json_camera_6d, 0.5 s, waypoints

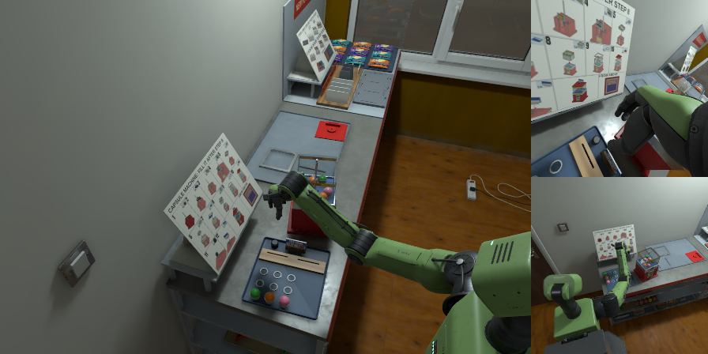R 36 116 1315, -4 79 61, -24 -60 76, 46, tips 15 16 124, 24 77 125, 6 77 125, -10 40 66. Base. Camera 1210, -2 -74 -67
{"arm": {"position": [0.036, 0.116, 1.315], "rotation": [-0.970, 0.120, -0.211, -0.240, -0.604, 0.760], "gripper": 0.046, "thumb": [0.015, 0.016, 0.124], "index": [0.024, 0.077, 0.125], "middle": [0.006, 0.077, 0.125], "ring": [-0.010, 0.040, 0.066]}, "base": [0.000, 0.000, 0.000]}

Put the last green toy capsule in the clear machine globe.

{"arm": {"position": [-0.017, 0.297, 1.294], "rotation": [-0.898, 0.110, -0.426, -0.419, -0.512, 0.750], "gripper": 0.046, "thumb": [0.014, 0.017, 0.124], "index": [0.024, 0.077, 0.125], "middle": [0.007, 0.078, 0.125], "ring": [-0.010, 0.041, 0.066]}, "base": [0.000, 0.000, 0.000]}
